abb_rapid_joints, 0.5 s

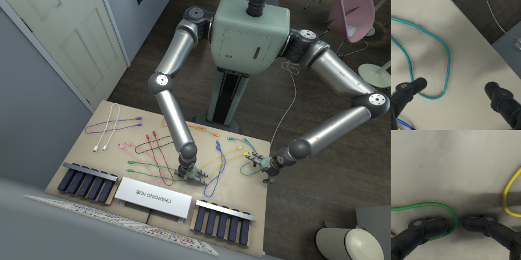R joints 83 13 -109 60 -63 0 44, 647 -105 -1, 11 3 -99, -9 100 2, 15, tips 0 -19 127, 23 100 131, 0 14 129, -23 101 131. L joints 95 47 -116 100 -60 0 3, 534 257 54, 6 -10 -99, 76 65 -2, 73, tips 0 46 145, 23 -102 130, 0 -44 147, -23 -102 129. Torso joints 772. Base. Camera 858 -48 966, -46 -8 -89, -26 96 5
T_ROB_R: MoveAbsJ [82.5,13.2,-109.1,60.1,-62.9,0.2,43.7], vmax, fine, tool0;
T_ROB_R: g_MoveTo 15.3;
T_ROB_R: Set_thumb [0.0,-18.7,127.5];
T_ROB_R: Set_index [23.0,100.4,131.2];
T_ROB_R: Set_middle [0.0,14.3,129.0];
T_ROB_R: Set_ring [-23.0,100.8,130.6];
T_ROB_L: MoveAbsJ [94.9,47.2,-116.5,99.8,-60.0,0.0,2.6], vmax, fine, tool0;
T_ROB_L: g_MoveTo 72.6;
T_ROB_L: Set_thumb [0.0,46.1,145.0];
T_ROB_L: Set_index [23.0,-102.2,129.6];
T_ROB_L: Set_middle [0.0,-44.2,146.7];
T_ROB_L: Set_ring [-23.0,-102.4,128.8];
Set_torso [771.8];
Set_base [0.0,0.0,0.0];

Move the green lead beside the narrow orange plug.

T_ROB_R: MoveAbsJ [82.3,12.7,-109.5,59.9,-62.7,-0.2,43.5], vmax, fine, tool0;
T_ROB_R: g_MoveTo 7.8;
T_ROB_R: Set_thumb [0.0,-13.6,128.9];
T_ROB_R: Set_index [23.0,103.0,128.6];
T_ROB_R: Set_middle [0.0,8.8,130.1];
T_ROB_R: Set_ring [-23.0,102.8,128.8];
T_ROB_L: MoveAbsJ [94.9,47.1,-116.5,99.7,-60.1,0.2,2.5], vmax, fine, tool0;
T_ROB_L: g_MoveTo 72.7;
T_ROB_L: Set_thumb [0.0,46.3,145.1];
T_ROB_L: Set_index [23.0,-103.5,128.4];
T_ROB_L: Set_middle [0.0,-44.1,146.8];
T_ROB_L: Set_ring [-23.0,-102.7,128.7];
